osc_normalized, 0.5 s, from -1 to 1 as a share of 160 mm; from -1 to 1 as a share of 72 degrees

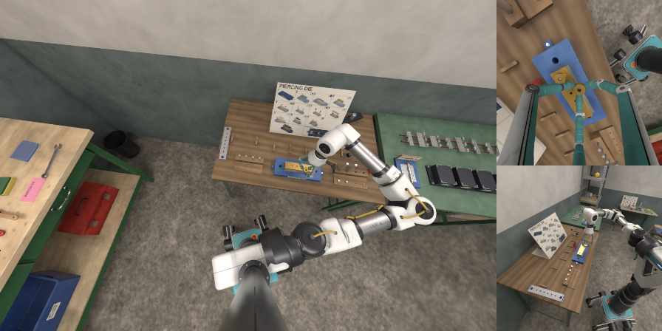R 356 -406 93, -1 1 -100, -16 99 1, 22, tips 0 -17 199, 15 9 199, -15 9 199. Base. Camera 133 -26 938, 36 -9 -93, -26 -97 -1

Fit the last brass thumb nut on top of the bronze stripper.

[0.313, 0.327, -0.028, -0.003, -0.004, 0.185, 0.92, 0.000, 0.000, 0.000, 0.000, 0.000, 0.000, 0.000, 0.000, 0.000, 0.000, 0.000, 0.000]
